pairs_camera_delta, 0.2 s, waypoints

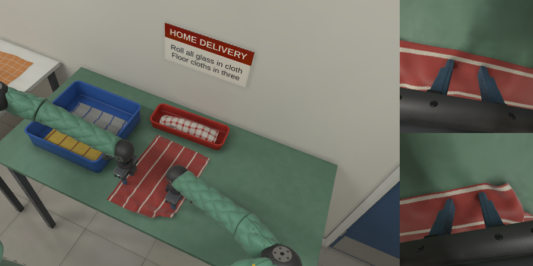R -100 295 1394, -8 63 78, -44 68 -59, 40. L -318 198 1450, -8 62 78, 45 -68 58, 40. Camera 2140, 8 -62 -78

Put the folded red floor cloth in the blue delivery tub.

R: position x=+0 y=+4 z=+3 rotation rx=+0.1 ry=+0.1 rz=+0.1 | L: position x=-1 y=+3 z=+4 rotation rx=-0.1 ry=+0.0 rz=-0.2
